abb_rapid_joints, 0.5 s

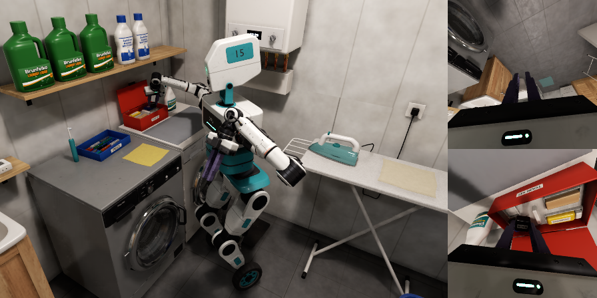R joints 114 112 -94 100 52 -99 68, 232 -758 139, 1 -54 -84, 100 2 0, 39. L joints 116 82 -67 143 102 -109 74, 324 331 245, 49 14 -86, -26 97 1, 18. Torso joints 326. Base. Camera 741 1198 939, -42 -75 -51, -88 47 3
T_ROB_R: MoveAbsJ [114.2,112.5,-94.1,100.0,52.1,-99.2,67.6], vmax, fine, tool0;
T_ROB_R: g_MoveTo 38.7;
T_ROB_L: MoveAbsJ [116.0,82.4,-66.7,143.0,102.1,-109.1,74.2], vmax, fine, tool0;
T_ROB_L: g_MoveTo 17.6;
Set_torso [326.4];
Set_base [0.0,0.0,0.0];

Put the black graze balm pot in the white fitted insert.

T_ROB_R: MoveAbsJ [114.0,112.0,-94.2,99.8,52.0,-99.4,68.0], vmax, fine, tool0;
T_ROB_R: g_MoveTo 28.9;
T_ROB_L: MoveAbsJ [116.0,83.0,-66.5,143.1,102.2,-109.0,73.8], vmax, fine, tool0;
Set_base [0.0,0.0,-5.3];
